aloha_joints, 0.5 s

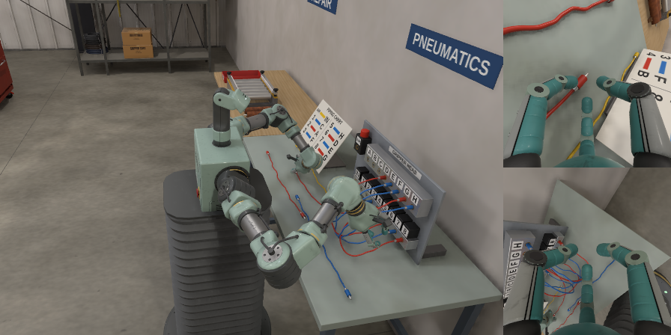R joints 144 85 -117 123 -124 95 10, 451 -432 327, 61 0 -79, -79 0 -61, 32, tips 0 -24 146, 21 12 147, -20 12 147. L joints 91 37 -127 93 106 -122 17, 492 433 47, -3 77 -64, -2 64 77, 32, tips 0 24 147, 21 -12 147, -21 -12 146. Torso joints 402. Base. Camera -137 -1227 1112, 19 83 -52, 98 -20 4
[1.590, 0.654, -2.220, 1.629, 1.854, -2.129, 0.288, 0.23, 0.000, 0.024, 0.147, 0.021, -0.012, 0.147, -0.021, -0.012, 0.146, 2.510, 1.485, -2.049, 2.155, -2.163, 1.660, 0.173, 0.22, 0.000, -0.024, 0.146, 0.021, 0.012, 0.147, -0.020, 0.012, 0.147, 0.402, 0.000, 0.000, 0.000]

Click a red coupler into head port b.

[1.522, 0.677, -2.197, 1.570, 1.758, -2.071, 0.225, 0.16, 0.000, 0.021, 0.146, 0.017, -0.010, 0.146, -0.017, -0.010, 0.146, 2.510, 1.485, -2.050, 2.155, -2.164, 1.660, 0.173, 0.22, 0.000, -0.024, 0.147, 0.021, 0.012, 0.147, -0.020, 0.012, 0.147, 0.402, 0.000, 0.000, 0.000]
